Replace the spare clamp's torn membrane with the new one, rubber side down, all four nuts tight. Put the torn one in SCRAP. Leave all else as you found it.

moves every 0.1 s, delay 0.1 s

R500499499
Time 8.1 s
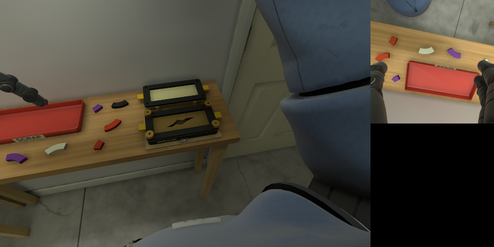C554 R392576313500600500405500468152t500408677i515590678m485590678e496465347 E481553

E510491
E534470
E562446
E578432
E571437
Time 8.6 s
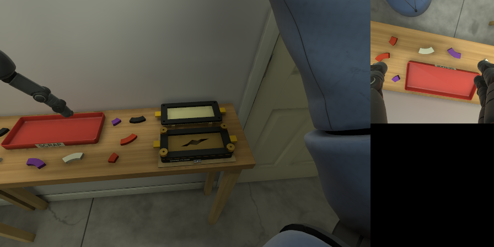C544 R411579331500600500401500488152t500408677i515590678m485590678e519469344 E493543

E546459
hold
hold
hold
hold
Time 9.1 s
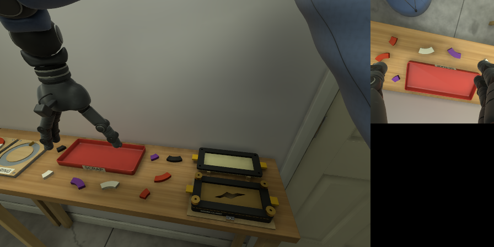C535 R428582343500600500400500504152t500408677i515590678m485590678e538472338 E502535

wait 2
B498501499
B491505496
B480512490
B467519485
B457524480
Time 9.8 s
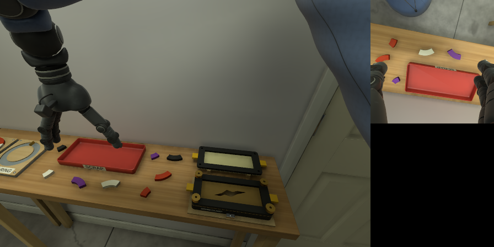C536 R428582342499600500400499504152t500408677i515590678m485590678e536472334 E502535

B451528477
B449530476
B450529477
B455525479
B463521482
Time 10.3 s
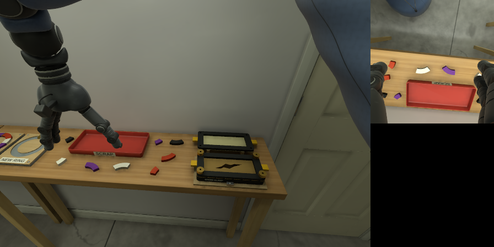C535 R429582343500600500400500504152t500408677i515590678m485590678e538472336 E502535

B475514488
B488507494
hold
hold
hold
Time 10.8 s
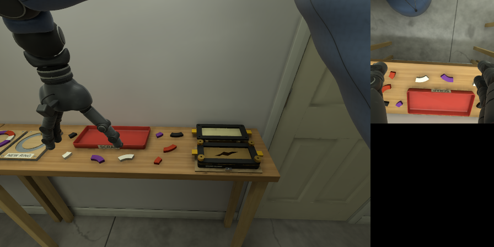C535 R429583344500600500400500504152t500408677i515590678m485590678e538472339 E502535

hold
hold
hold
hold
R509501502500505500500t500502500i500498500m500498500
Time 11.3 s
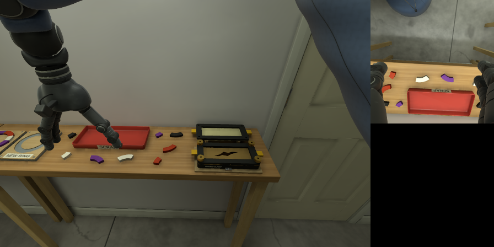C535 R429582343500600500400500504152t500408677i515590678m485590678e538472338 E502535

R519503504500510500500t500511500i500489500m500489500
R530505506500513500500t500512500i500488500m500488500e527502505
R537507508500513499500t500511499i500489499m500489499e532492497
R540507508500512500500t500508499i500490499m500490499e535493498
R540507508500512500500t500506500i500489500m500489500e538502503
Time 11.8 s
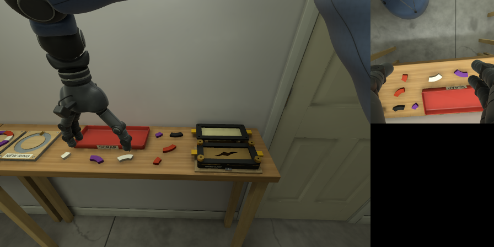C535 R442585347500600501403500523132t500422677i515576678m485576678e552471339 E502535

R540507509499512500500t500506500i500488500m500488500e538508506
R539508510499513499500t500506500i500488500m500488500e537509506
R539507509500513499500t500507500i500488500m500488500e536508504
R539508508500512499500t500508500i500488500m500488500e537509503
R539507508500512499500t500508500i500488500m500488500e537509502
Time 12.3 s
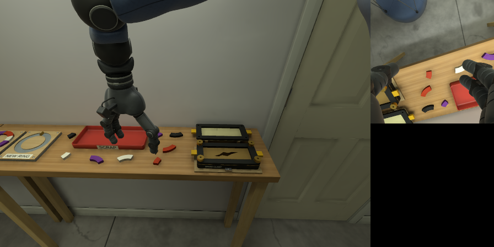C535 R464590352500600500411500545105t500431677i515559678m485559678e573475341 E502535

R538507509500513499500t500509500i500488500m500488500e537509500
R538507509500512499500t500509500i500488500m500488500e536510499
R539508509500512499500t500510500i500488500m500488500e537510498
R539508509500512499500t500510500i500488500m500488500e537510497
R538507509500512500500t500510500i500488500m500488500e536511496
